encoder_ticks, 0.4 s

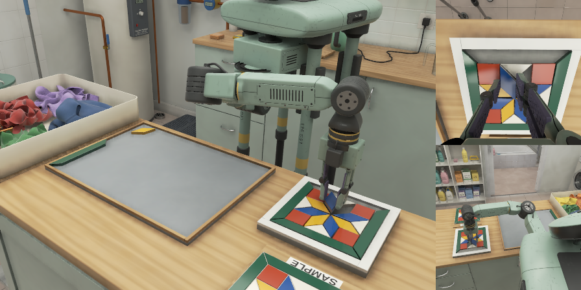R joints -13 112 -83 94 -68 96 -81, 457 457 51, 0 0 -100, -17 99 0, 30. Torso joints 574. Base. Camera 1187 822 576, -62 -64 -46, -72 69 1
1900,3317,1109,3115,1273,3136,1132,30,574,0,0,2048

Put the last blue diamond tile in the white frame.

1903,3313,1106,3124,1270,3131,1136,27,574,0,0,2048
